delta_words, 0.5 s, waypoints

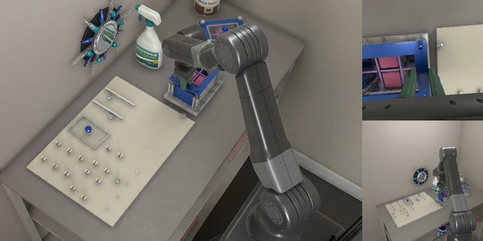R 119 1322 1030, 0 100 -2, -54 -2 -84, 22. Base. Camera 1445, 6 83 55, 100 -8 0

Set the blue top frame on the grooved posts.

R left 1 down 4 near 2 tipaway 0 close 22 B500500500
